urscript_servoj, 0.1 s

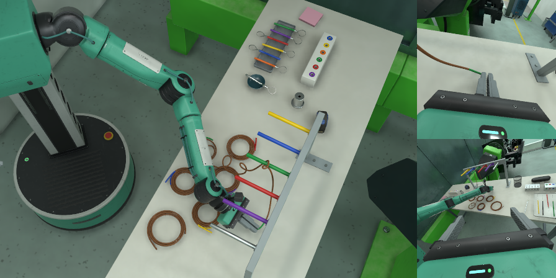R joints 56 24 -26 115 -96 80 5, 549 -28 1292, 20 88 -44, 93 -31 -20, 110. L joints 37 46 -37 65 3 -49 -111, 758 637 890, 64 55 -53, 66 -75 0, 4. Torso joints 718. Camera 1164 370 2454, -44 13 -89, 31 95 -1
servoj([0.9850, 0.4182, -0.4479, 2.0124, -1.6701, 1.4025, 0.0814]) # right
rq_move(0) # right
servoj([0.6452, 0.8041, -0.6505, 1.1258, 0.0512, -0.8483, -1.9333]) # left
rq_move(246) # left
set_torso([0.718])

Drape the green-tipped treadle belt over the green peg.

servoj([0.9854, 0.4176, -0.4485, 2.0113, -1.6700, 1.4026, 0.0807]) # right
servoj([0.5582, 0.8873, -0.6250, 1.1878, 0.0720, -0.8284, -1.8906]) # left
rq_move(254) # left
